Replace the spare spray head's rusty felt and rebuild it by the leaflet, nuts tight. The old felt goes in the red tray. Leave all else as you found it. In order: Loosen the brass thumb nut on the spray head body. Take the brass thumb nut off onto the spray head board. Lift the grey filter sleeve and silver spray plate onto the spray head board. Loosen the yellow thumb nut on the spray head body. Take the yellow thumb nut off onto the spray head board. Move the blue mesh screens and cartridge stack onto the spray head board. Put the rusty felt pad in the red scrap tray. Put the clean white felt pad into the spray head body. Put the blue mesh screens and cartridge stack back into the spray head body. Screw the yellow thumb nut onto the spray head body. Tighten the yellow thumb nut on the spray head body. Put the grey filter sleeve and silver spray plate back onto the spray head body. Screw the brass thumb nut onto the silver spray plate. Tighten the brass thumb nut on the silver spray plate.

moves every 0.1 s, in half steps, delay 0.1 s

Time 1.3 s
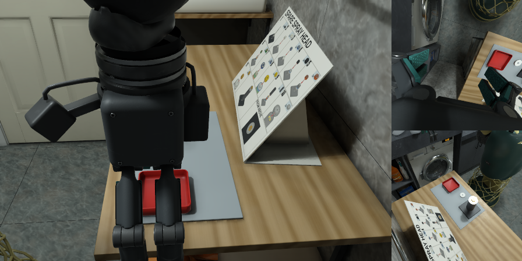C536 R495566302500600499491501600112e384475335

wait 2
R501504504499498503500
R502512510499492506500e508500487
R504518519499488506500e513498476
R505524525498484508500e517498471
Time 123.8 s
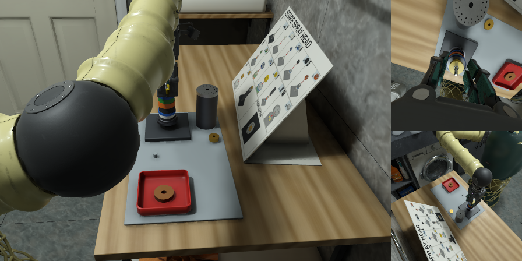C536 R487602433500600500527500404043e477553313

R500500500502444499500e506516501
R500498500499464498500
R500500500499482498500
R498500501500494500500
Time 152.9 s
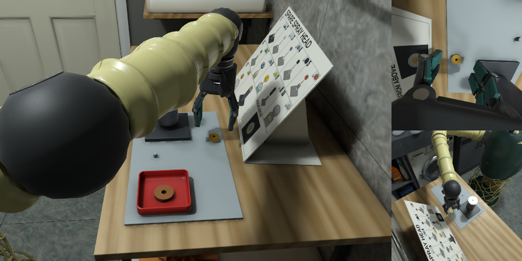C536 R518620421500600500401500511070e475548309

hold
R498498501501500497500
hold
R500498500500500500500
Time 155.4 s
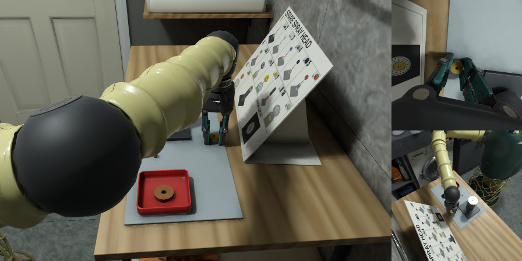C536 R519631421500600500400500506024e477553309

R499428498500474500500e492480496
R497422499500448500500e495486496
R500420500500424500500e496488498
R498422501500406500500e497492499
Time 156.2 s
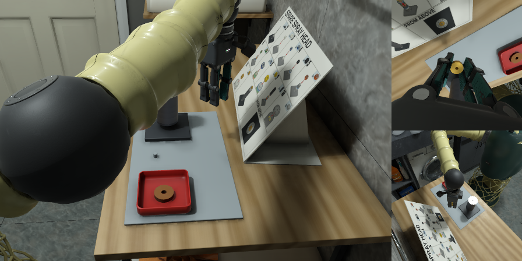C536 R516598421500600500444500417024e475548308

R447450522499394498500e498498511
R435468526500394500500e501502512
R427484529500392500500e504510512
R427494529500394500500e506516515
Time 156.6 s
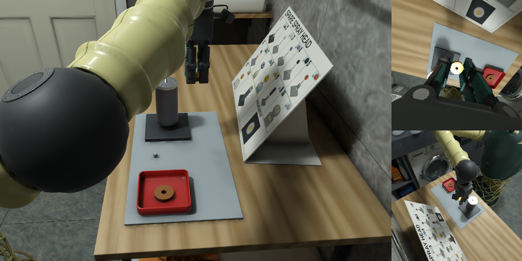C536 R504589426500600500521500402024e474547310

R429500527500406500500e507518517
R437502524500424500500e505514518
R453508520500454500500e503510515
R470512513e502508510
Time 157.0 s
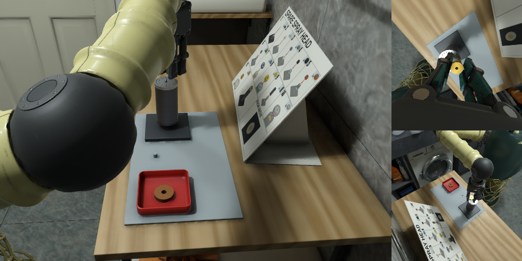C536 R490589432501600500576499435024e476550313

R485510506
R494504502
hold
hold
R500504500
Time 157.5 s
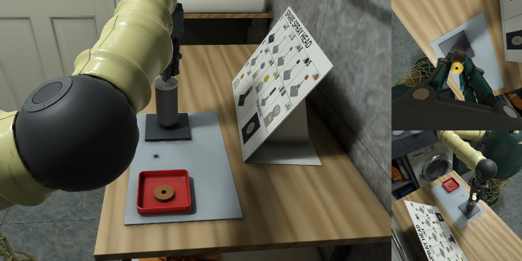C536 R487590433500600500578500437024e476551314

R501510502
R501514502
R500512500
R500506500
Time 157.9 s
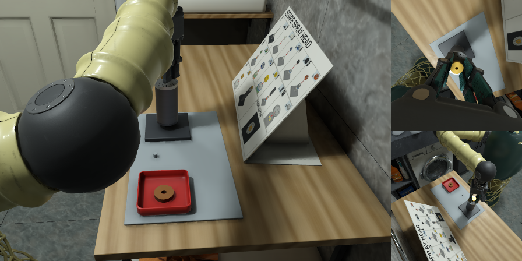C536 R487593434500600500577500437024e476551315

hold
hold
R501504497
R501504497
R502502499
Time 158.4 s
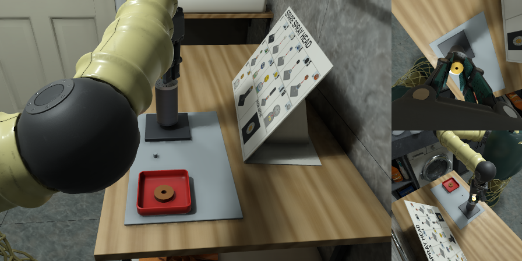C536 R487593433500600500577500437024e476552314

R501498502
R501498504
hold
R499500503
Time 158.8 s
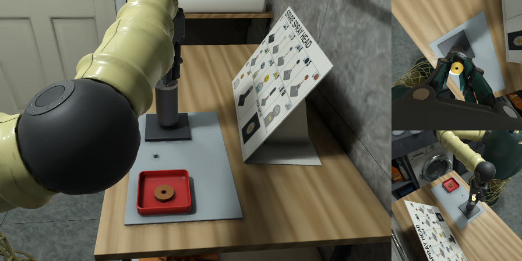C536 R487593433500600500578500437024e476552314

R498500504
R497498502
R496498501
R497498499
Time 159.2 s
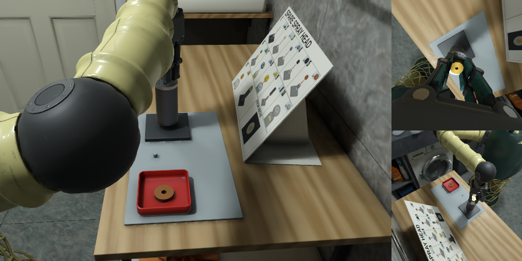C536 R487593433500600500577500437024e476551315

R499498498
R500500500
hold
R501500502
hold
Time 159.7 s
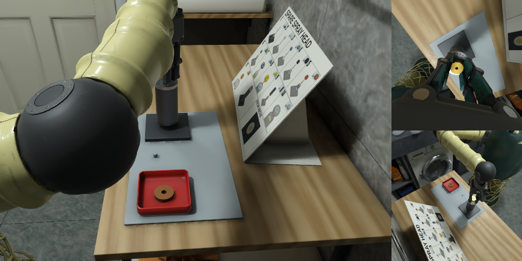C536 R487593433500600500578500437024e476551314

hold
R498502501
R498504501
R500506500
R500504500500506500500
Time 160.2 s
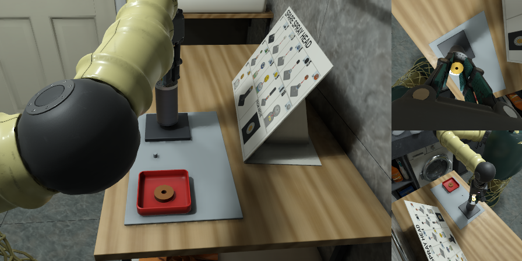C536 R487594433500600500577500437024e476552314

R500502500501542502500e497492499
R500502500501584502500e493482497
R500502500500602500500e489474498
R500500500498606501500
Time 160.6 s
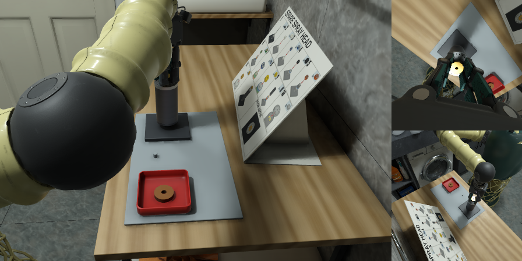C536 R487594433500600500545500411024e475550314

R500500500498604501500e484464499
R500500500500606500500
R500500500500604500500e483464500
R500500500498606501500
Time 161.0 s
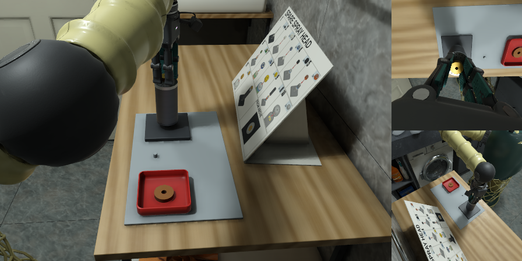C536 R487594433500600500468500405024e472542313

R500500500498608501500e480462502
R500500500500608500500
R500500500500608500500e475456505
R500500500498610501500
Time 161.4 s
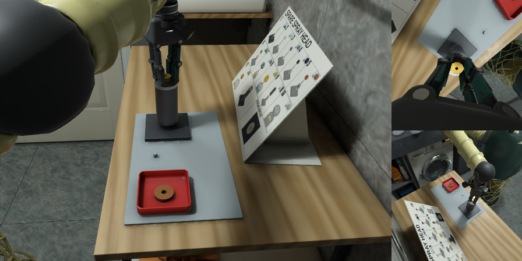C536 R487594433500600501409500458024e467533314

R500500500498610501500e471456511
R500500500498610501500
R500500500498610501500e464454515
R500500500498610501500
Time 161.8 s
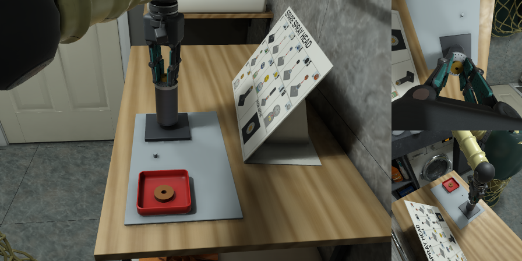C536 R487594433500600500408500539024e461523316

R500500500498610501500e461454517
R500500500500610500500
R500500500500610500500e455452524
R501500502498610501500
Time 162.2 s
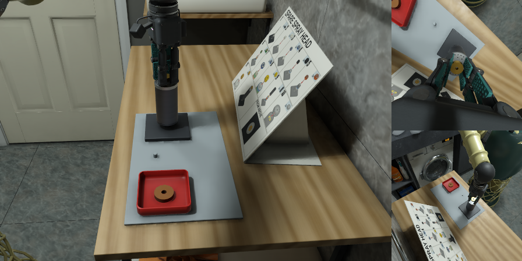C536 R487594433500600500467500595024e452513320

R501500502498608501500e450456533
R501502502500612500500
R500502500500612500500e443458537
R500502500497608499500
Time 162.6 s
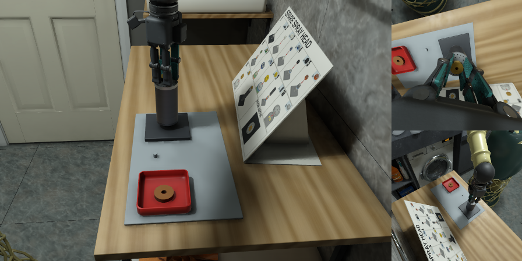C536 R487594433500600501548500588024e441503326

R501502502497592499500e450470540
R501502502499566498500
R500502500500538500500
R500502500500514500500
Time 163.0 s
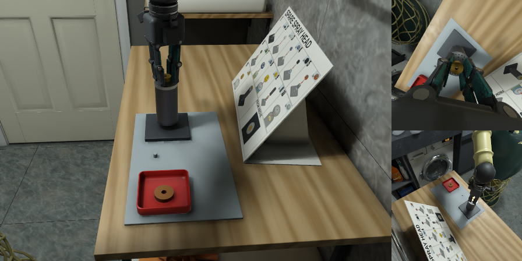C536 R488594433500600500589500545024e431496334

hold
R501502502500500500500
R501502502500500500515
R501502502500500500514
hold
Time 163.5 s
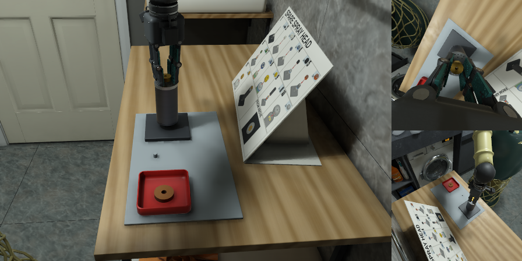C536 R488594433500600500591500541026e429496335

hold
R499498498500498500500
R499498498500468500500
R500500500500422500500e544524465
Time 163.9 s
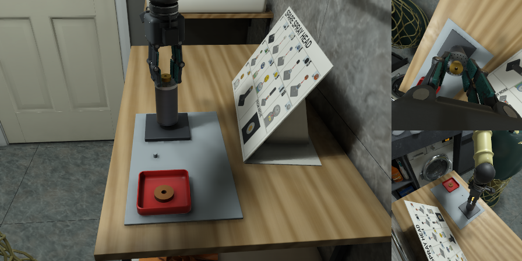C536 R488595433500600500591500541038e430496335

R500500500502392499500e563538454
R502500499502384499500
R500498500499384498500e560546461
R498498501499384498500
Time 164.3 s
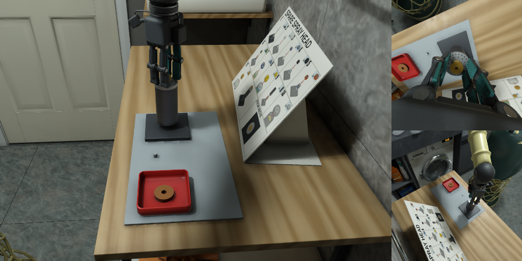C536 R488595433500600500542500591038e440502327

R500500500500384500500e555550467
R499500498500382500500
R500500500500386500500e549552476
R500500500500388500500
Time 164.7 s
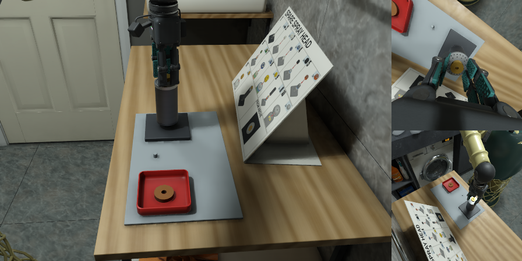C536 R487594433500600500457500590038e452513320

R500500500500388500500e542552483
R498500501500390500500
R500500500502390499500e535550488
R500500500502388499500e534550489
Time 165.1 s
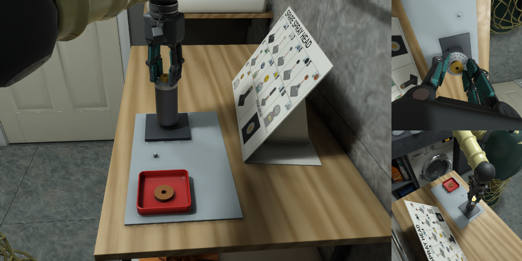C536 R487594433500600500404500527038e461524316

R500500500499390498500e531548493
R498500501499394498500
R498500501500394500500e524542496
R498500501500394500500
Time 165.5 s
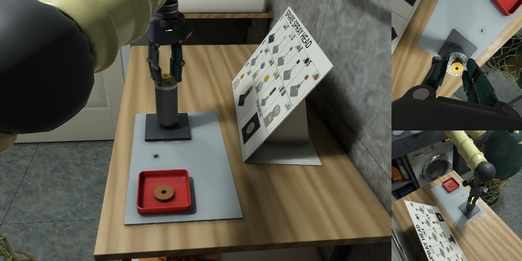C536 R487594433500600500415500448038e468533314

R500500500500394500500e520542498
R498498501502396499500
R500500500502394499500e519540499
R500500500499394498500e518540502
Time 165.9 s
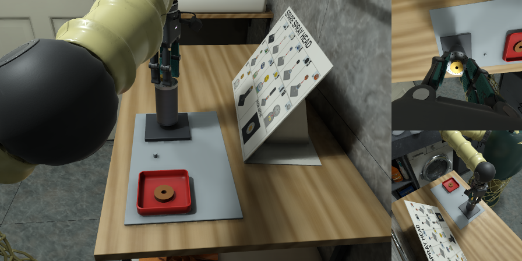C536 R487594433500600500479500402038e472542313

R498502501499394498500
R498500501500404500500e512532504
R500500500500420500500
R500502500500442500500e507518503
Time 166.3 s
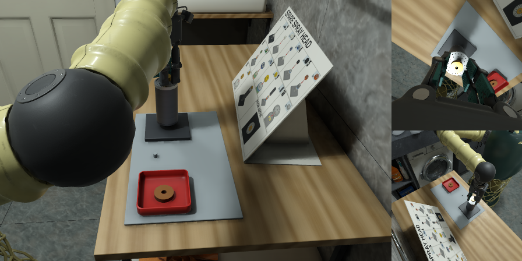C536 R487594433500600500553500415038e476550314

R498498501500464500500
R498498501500480500500
R500500500500492500500
hold
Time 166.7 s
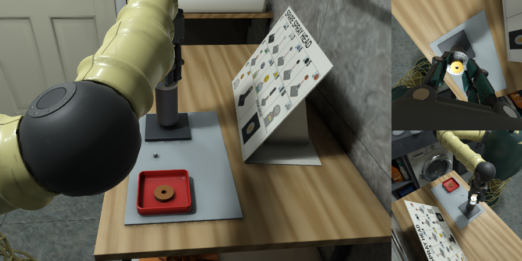C536 R487594433500600500577500437038e476552314

hold
R500500500500500500477
R500500500
hold
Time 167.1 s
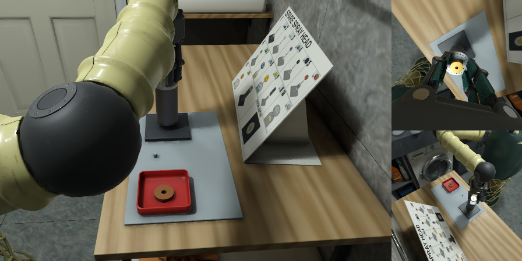C536 R487594433500600500578500437033e477552314

hold
R500500500500508500500
R500500500500544500500e497492499
R500500500500584500500e493480500
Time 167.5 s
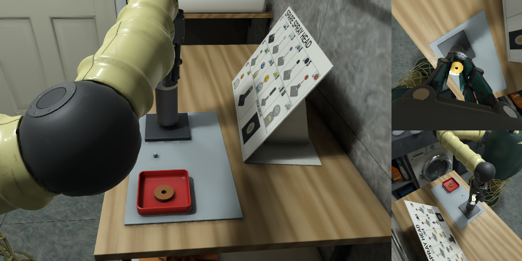C536 R487594433500600500574500432024e476552314

R500500500500602500500e489470498
R500500500498604501500
R500500500498604501500e484464499
R500500500500606500500e484468499
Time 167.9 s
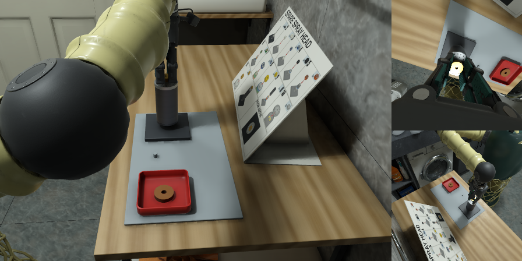C536 R487594433500600500507500400024e474546314

R500500500500604500500
R500500500498604501500e480460502
R500500500498606501500e481462504
R500500500498604501500e479462505
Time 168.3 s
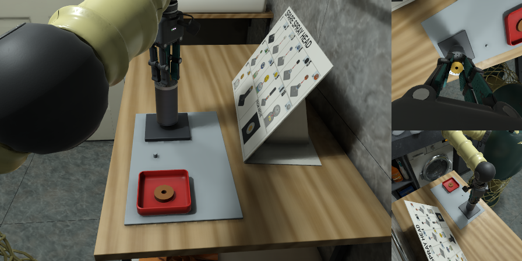C536 R487594433500600500434500425024e470538314

R500498500498606501500
R500500500498608501500e473456507
R500500500498610501500
R500500500499610503500e471456511
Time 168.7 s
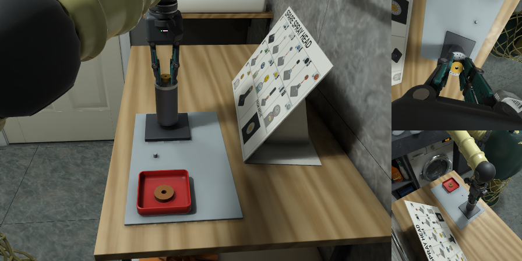C536 R487594433500600500400500497024e465529314

R500500500500610500500e469458512
R500500500500610500500
R500500500499610503500e461452517
R500500500499610503500e460454520
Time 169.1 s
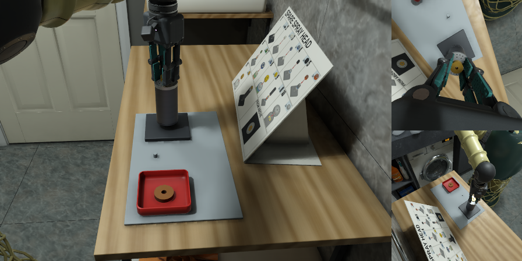C536 R487594433500600500430500571024e457519317

R500500500500610500500e457454522
R500500500500612500500
R500500500500610500500e450454530
R500500500498610501500
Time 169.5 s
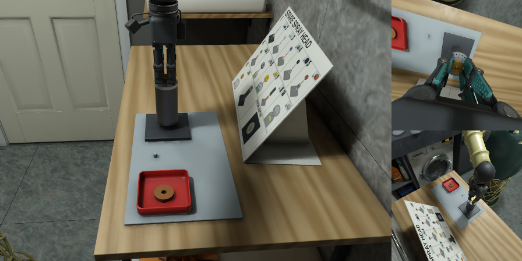C536 R487594433500600500506500600024e448508322

R500500500498610501500e445458536
R500500500498610501500
R500500500498596501500e447468539
R500500500497570499500
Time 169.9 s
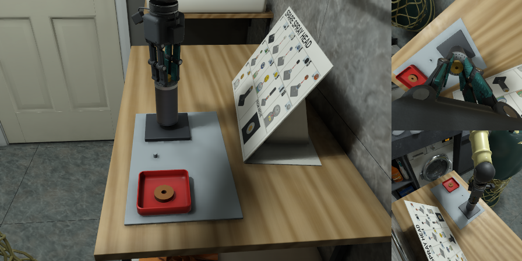C536 R487594433500600501577500564024e436499330

R500500500497542499500
R500500500500516500500
hold
hold
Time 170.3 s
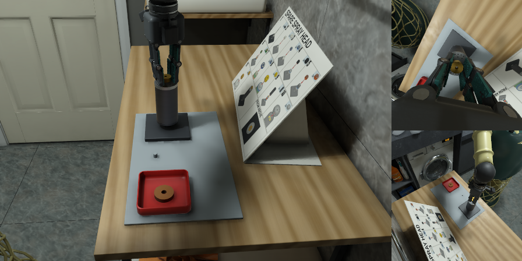C536 R488594433500600500591500541024e430496334

R500500500500500500514
hold
hold
hold
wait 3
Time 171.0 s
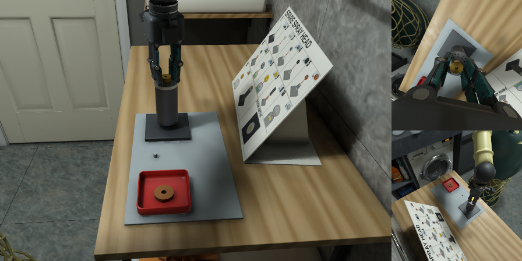C536 R488594432500600500591500541039e430496334

hold
R500500500500492500500
R500500500500452500500e531518478
R500500500499408498500e556532461
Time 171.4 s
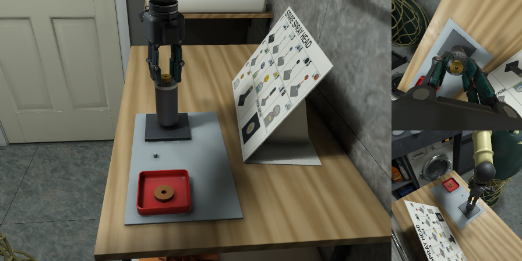C536 R487594433500600500588500548038e430496334

R502500499500388500500
R500500500500384500500e564546458
R498500501500384500500
R500500500502384499500e557550466
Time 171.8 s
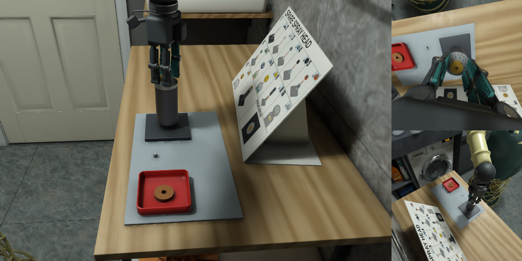C536 R487594433500600500524500597038e443504325

R500500500502384499500
R500500500499384498500e549552476
R498500501499386498500
R500502500500390500500e542550483
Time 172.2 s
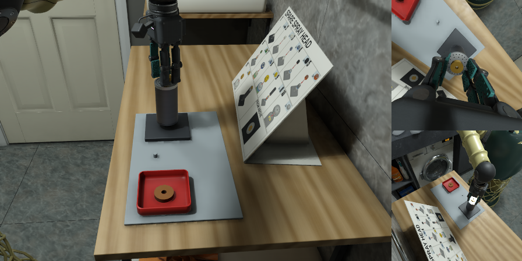C536 R487594433500600500440500580038e454515319

R499500498500388500500e540552484
R500500500500388500500
R498500501500390500500e533548492
R498500501500390500500
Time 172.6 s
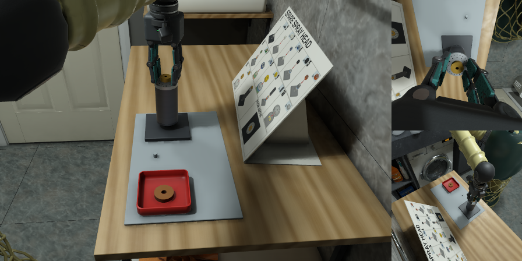C536 R487594433500600500400500508038e462525315

R500502500500392500500e530548494
R500500500502394499500
R500500500502394499500e524542496
R498500501499394498500e522542500
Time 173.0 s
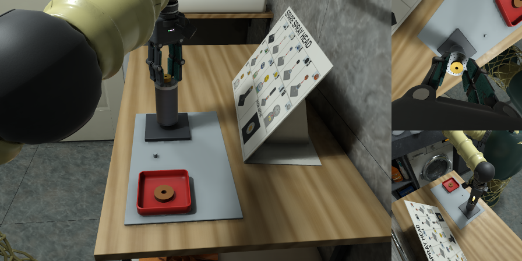C536 R487594433500600500426500433038e469535314

R498502501499394498500
R498502501500394500500e518540502
R500498500500394500500
R500502500500396500500e516538501
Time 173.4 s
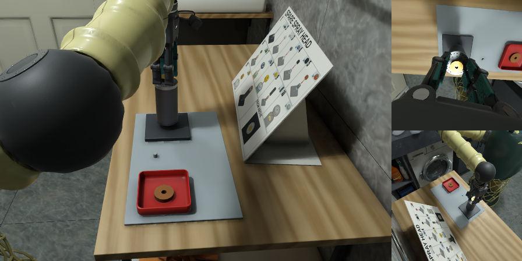C536 R487594433500600500497500400038e473544314

R498500501502398499500
R500500500502408499500e514532503
R500500500499426498500
R498502501499450498500
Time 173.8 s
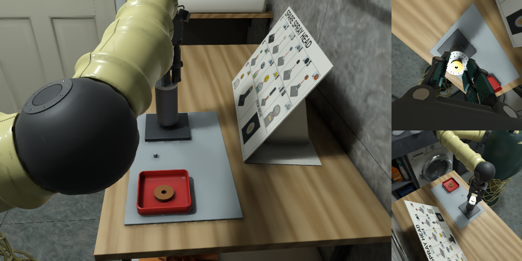C536 R487594433500600500563500423038e476551314

R498500501500470500500e504512502
R500498500500486500500
hold
R498500501500500500500
